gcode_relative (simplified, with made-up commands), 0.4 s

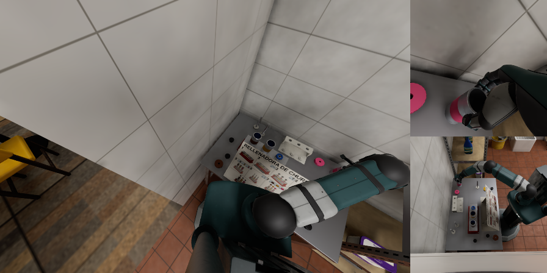R 457 -597 91, 0 0 -100, 54 -84 0, 49, tips 15 15 124, 24 80 125, 6 79 126. Base. Camera 5 189 931, 49 12 -86, 24 -97 0

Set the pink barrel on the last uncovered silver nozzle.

G91 G1 X-0.1 Y0.3 Z9.1 A0.0 B0.0 C0.0 S29.9
M100 (thumb) 1.7 25.4 -4.2
M100 (index) -0.7 -13.5 -1.0
M100 (middle) 0.6 -14.5 -3.1
